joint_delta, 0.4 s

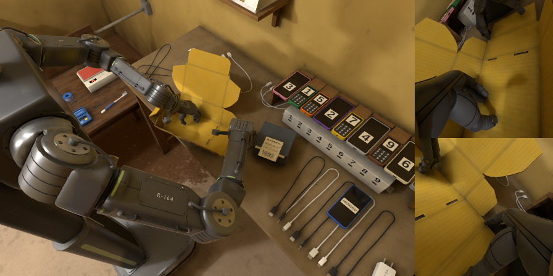R joints 37 42 -60 87 57 -48 4, 516 -172 866, -14 2 -99, 82 56 -11, 81, tips 13 -11 103, 17 90 104, 3 97 103, -11 90 102, -23 88 86. L joints 50 27 -91 102 20 -66 64, 440 14 868, -6 8 -99, -91 40 8, 33, tips 13 -18 105, 17 -65 106, 3 -62 106, -10 -61 102, -23 -63 92. Torso joints 849. Base. Camera 167 -533 1668, 29 46 -84, 76 -64 -9

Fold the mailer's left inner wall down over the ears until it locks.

R415557522634368480701496t500500500i500499501m501486504r500500500l500500500 L515527461533519546443504t500500500i503491500m500501500r500500500l500500500 T499 B500500500
